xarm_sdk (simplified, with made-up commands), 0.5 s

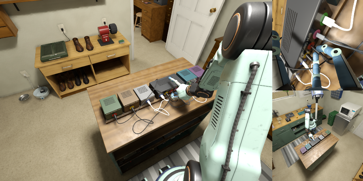R 401 -267 917, 59 1 -80, -80 4 -59, 69, tips 0 -106 133, 11 -3 144, -10 0 144. Base. Camera 43 177 1527, 60 -28 -75, -43 -90 0
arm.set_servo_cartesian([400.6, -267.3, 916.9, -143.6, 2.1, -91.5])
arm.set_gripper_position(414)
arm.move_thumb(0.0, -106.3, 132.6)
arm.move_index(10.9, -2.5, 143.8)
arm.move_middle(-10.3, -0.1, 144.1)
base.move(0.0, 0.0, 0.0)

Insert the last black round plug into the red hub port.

arm.set_servo_cartesian([402.9, -267.5, 917.2, -143.4, 2.2, -91.5])
arm.set_gripper_position(324)
arm.move_thumb(0.0, -105.9, 133.4)
arm.move_index(-5.9, -2.7, 135.4)
arm.move_middle(7.0, -4.4, 133.6)
